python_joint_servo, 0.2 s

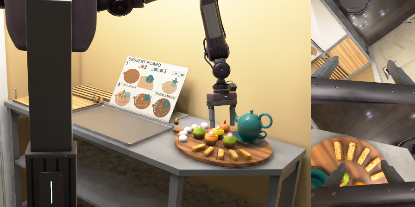R joints 31 113 -107 95 -28 9 62, 5 -639 158, -24 -6 -97, -24 97 0, 80. L joints 149 19 -137 83 -81 56 134, 512 188 592, 0 0 -100, 0 100 0, 110. Torso joints 911. Base. Camera -1384 -116 665, 94 -17 -29, -16 -99 5
right.servo_j([0.542, 1.972, -1.873, 1.659, -0.492, 0.149, 1.090])
right.gripper.move(0.080)
left.servo_j([2.603, 0.330, -2.396, 1.449, -1.411, 0.977, 2.347])
left.gripper.move(0.110)
torso.move(0.911)
base.move(0.000, 0.000, 0.000)

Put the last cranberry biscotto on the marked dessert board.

finish()
